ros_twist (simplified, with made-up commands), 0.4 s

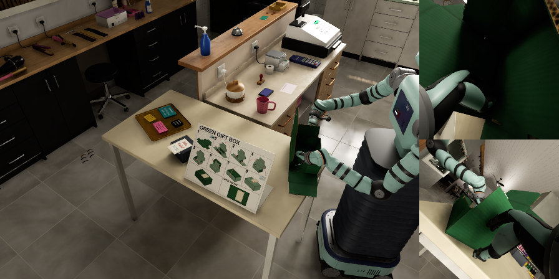R 429 -157 919, 26 58 -77, 30 71 64, 54, tips 12 6 105, 17 72 106, 3 72 105. L 502 49 879, 26 -7 -96, -63 74 -23, 0, tips 11 -34 102, 18 -44 105, 4 -43 104. Base. Camera 728 1325 2113, 14 -74 -65, -99 -16 -2

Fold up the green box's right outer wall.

right_twist: {linear: {x: 0.009, y: 0.005, z: 0.022}, angular: {x: -0.06, y: -0.14, z: 0.12}}
right_gripper: {position: 0.055}
right_thumb: {thumb_x: 0.000, thumb_y: 0.000, thumb_z: 0.000}
right_index: {index_x: 0.000, index_y: 0.001, index_z: -0.003}
right_middle: {middle_x: 0.000, middle_y: 0.000, middle_z: 0.000}
left_twist: {linear: {x: 0.000, y: 0.000, z: 0.000}, angular: {x: 0.00, y: 0.00, z: 0.00}}
left_gripper: {position: 0.000}
left_thumb: {thumb_x: 0.000, thumb_y: 0.000, thumb_z: 0.000}
left_index: {index_x: 0.000, index_y: 0.000, index_z: 0.000}
left_middle: {middle_x: 0.000, middle_y: 0.000, middle_z: 0.000}
cmd_vel: {linear: {x: 0.000, y: 0.000}, angular: {z: 0.000}}
